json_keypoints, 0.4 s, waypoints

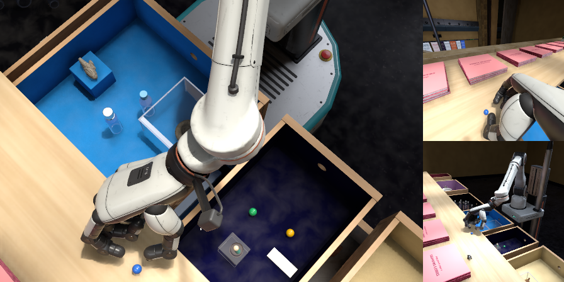R 705 322 166, 40 33 -85, 64 -77 0, 14, tips 25 42 154, 25 92 157, 9 61 105, -14 57 94, -31 56 85. Camera 675 463 960, -23 -22 -95, -69 72 0
{"arm": {"points": [656.5, 282.3, 268.2, 693.8, 335.3, 165.8, 715.4, 309.5, 165.8], "thumb": [24.7, 41.7, 154.3], "index": [24.6, 91.8, 156.6], "middle": [8.9, 61.5, 105.5], "ring": [-14.3, 56.9, 93.7], "little": [-30.5, 55.5, 84.8]}}

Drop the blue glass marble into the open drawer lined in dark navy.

{"arm": {"points": [672.4, 297.5, 238.8, 709.7, 350.7, 136.5, 731.5, 324.7, 136.6], "thumb": [23.8, 40.9, 155.1], "index": [24.7, 92.1, 156.6], "middle": [8.8, 61.4, 105.2], "ring": [-14.4, 56.8, 94.4], "little": [-30.0, 55.3, 85.3]}}
